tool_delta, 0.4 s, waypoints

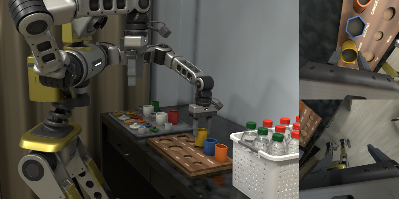R -35 184 1010, 0 100 0, -15 0 -99, 110. L 227 486 1422, 0 100 0, -90 0 -43, 49. Base. Camera 576, 1 24 97, 100 -2 0

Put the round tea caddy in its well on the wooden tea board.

L500500509500500500494 B500500500
